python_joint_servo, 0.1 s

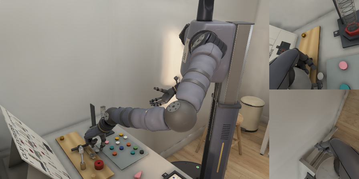R joints -60 19 -12 128 -69 -15 -124, 272 -201 96, 94 32 11, 20 -25 -95, 96, tips 15 -12 123, 21 106 124, 4 106 125, -13 107 122, -28 104 102. L joints 37 57 -66 97 41 -38 31, 527 278 35, 0 0 -100, -95 32 0, 18, tips 15 -24 124, 15 -70 126, 6 -43 74, -10 -40 66, -22 -39 60. Torso joints 727. Base. Camera 279 1027 638, 9 -92 -38, -100 -10 0
right.servo_j([-1.039, 0.337, -0.206, 2.225, -1.204, -0.263, -2.170])
right.gripper.move(0.096)
right.move_thumb(0.015, -0.012, 0.123)
right.move_index(0.021, 0.106, 0.124)
right.move_middle(0.004, 0.106, 0.125)
right.move_ring(-0.013, 0.107, 0.122)
right.move_little(-0.028, 0.104, 0.102)
left.servo_j([0.651, 0.998, -1.158, 1.685, 0.714, -0.658, 0.548])
left.gripper.move(0.018)
left.move_thumb(0.015, -0.024, 0.124)
left.move_index(0.015, -0.070, 0.126)
left.move_middle(0.006, -0.043, 0.074)
left.move_ring(-0.010, -0.040, 0.066)
left.move_little(-0.022, -0.039, 0.060)
torso.move(0.727)
base.move(0.000, 0.000, 0.000)

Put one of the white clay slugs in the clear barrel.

left.servo_j([0.623, 0.981, -1.133, 1.689, 0.645, -0.688, 0.631])
left.move_middle(0.006, -0.044, 0.074)
left.move_ring(-0.010, -0.040, 0.067)
